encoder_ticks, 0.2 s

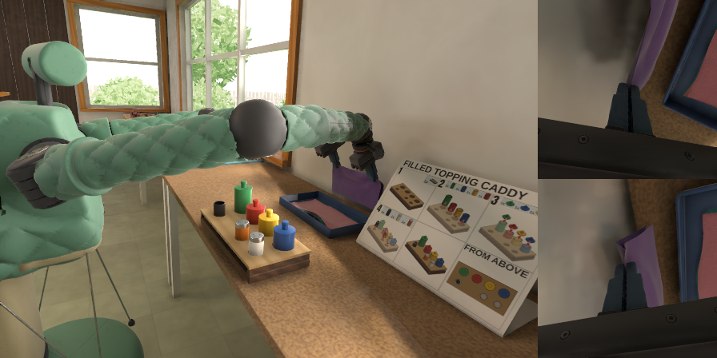R joints 114 43 -116 75 -87 59 -57, 1035 -386 947, 50 -1 -86, -86 -1 -50, 2. L joints 99 0 -89 56 71 -78 -33, 1032 -188 947, 50 0 -86, -86 1 -50, 2. Torso joints 453. Base. Camera 216 -1124 1235, 46 84 -29, 89 -46 5
3350,2533,726,2907,1055,2725,1398,2,3172,2049,1033,2680,2857,1159,1673,2,453,0,0,2048

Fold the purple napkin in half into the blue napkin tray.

3351,2532,726,2907,1054,2725,1399,0,3172,2052,1033,2684,2857,1159,1674,0,453,0,0,2048
